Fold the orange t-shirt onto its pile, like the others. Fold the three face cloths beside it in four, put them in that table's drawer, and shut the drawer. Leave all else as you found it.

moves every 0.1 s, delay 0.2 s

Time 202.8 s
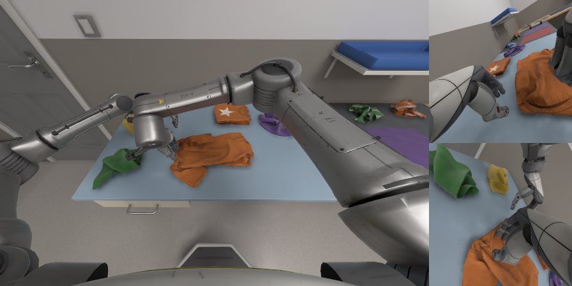C548 R461620336523597500460509591030t515528634i525574636m506574635r489574632e544543329 L448622380526597500420522444030t515473634i525427635m507426636r489426632e370575292 E500548

R523493503500501502500e526500503 L505491502500496503500
R524493503500501502500e526500502 L505492502500496503500
R526494504500501502500e528499501 L506493502500497503500e504494506
R528494505e529497500 L506493502500497502500
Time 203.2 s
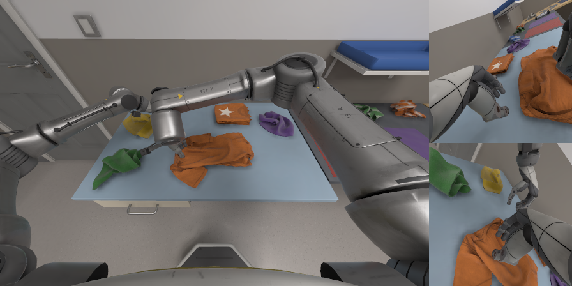C548 R470617338517599500461506592030t515528634i525574636m506574635r489574632e556542330 L450618382521598501423517439030t515473634i525427635m507426636r489426632e371573294 E500548

R530493506500501502500e532497499 L506492502500496502500
R531494505500501502500e534499498 L506494502499496503500
R532494506500501502500 L506492502500497503500
R533495507500501502500 L507494502500497502500
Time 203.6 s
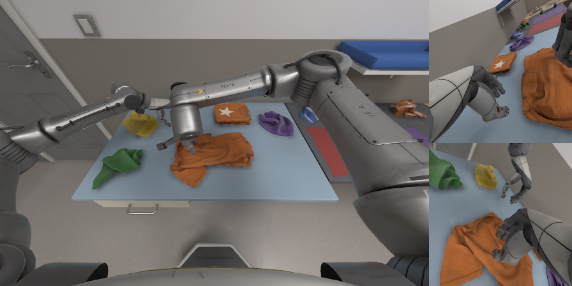C548 R481615340514599500462505592030t515528634i525574636m506574635r489574632e569540330 L452616383517599501426514434030t515473634i525427635m507426636r489426632e372570296 E500548

R535495508500501502500 L506494502500496502500
R536495508500500502500 L506494502500496503500
R539496508500501502500 L507495501500496503500
R540496509500501502500 L507495502500496503500
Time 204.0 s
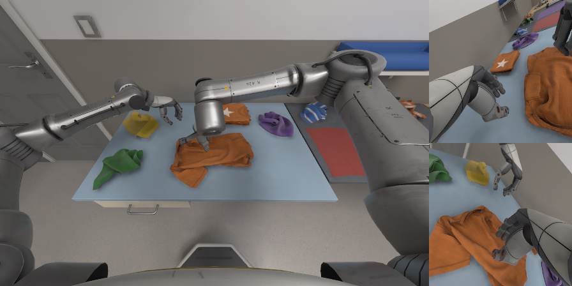C548 R495613344511599501463504593030t515528634i525574636m506574635r489574632e586539327 L454614384514599501429511431030t515473634i525427635m507426636r489426632e374570298 E500548

R541496510500501502500 L507495502499497503500
R542496510500501502500 L507495502499497503500
R544497510500501502500 L507496501500496502500
R545497511500501502500 L507496501500496502500
